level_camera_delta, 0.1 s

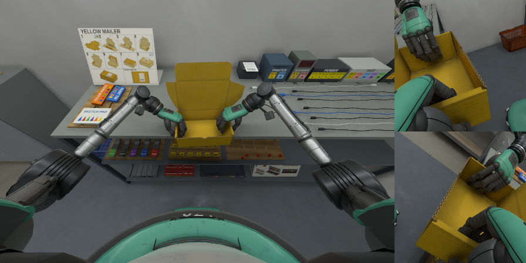R 136 482 363, -6 99 -9, -100 -7 -4, 20, tips 16 31 123, 21 65 126, 4 66 126, -12 68 121, -27 63 109. L -88 487 335, 12 92 -38, -99 10 -8, 4, tips 15 -38 124, 22 -56 125, 4 -57 125, -12 -57 121, -28 -57 109. Base. Head 0 50. Camera 1361, 0 80 60, 100 0 0

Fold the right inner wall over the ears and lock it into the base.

R506504501498500497485t502521492i499481493m500489496r500498500l501498500 L495512496491496499496t504472486i499514494m501508497r501502499l501503499 B500500500 E501500
